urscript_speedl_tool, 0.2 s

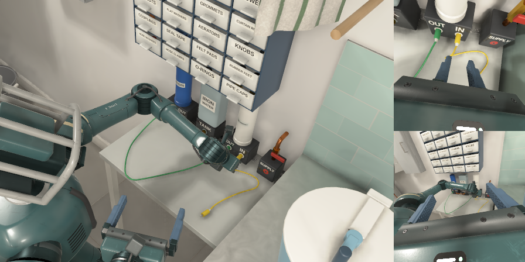R -42 695 445, 24 7 97, 97 -4 -24, 110. L 188 1061 879, 40 79 46, 75 1 -66, 34. Base. Camera 1149, 5 72 69, 100 -7 0

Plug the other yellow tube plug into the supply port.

speedl(in_tool([0.000, 0.000, 0.000, 0.00, 0.00, 0.00]), a=5) # right
rq_move(0) # right
speedl(in_tool([-0.056, 0.018, -0.059, -0.33, -0.01, 0.46]), a=5) # left
rq_move(175) # left
set_base([0.000, 0.000, 0.00])
